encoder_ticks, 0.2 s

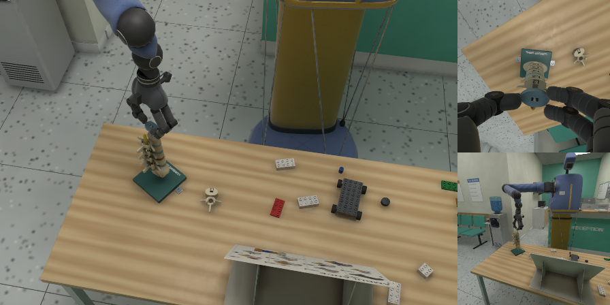R joints 95 82 -111 126 -76 -17 79, 530 -543 284, 11 -10 -99, 60 80 -1, 33, tips 0 -29 159, 15 27 160, -15 26 160. Torso joints 859. Base. Camera 1376 -249 1415, -56 -5 -83, -6 100 -1
3134,2977,790,3477,1178,1857,2951,33,0,-29,159,15,27,160,-15,26,160,859,0,0,2048

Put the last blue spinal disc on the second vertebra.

3128,2976,789,3474,1184,1853,2948,18,0,-27,158,15,25,159,-15,24,160,859,0,0,2048
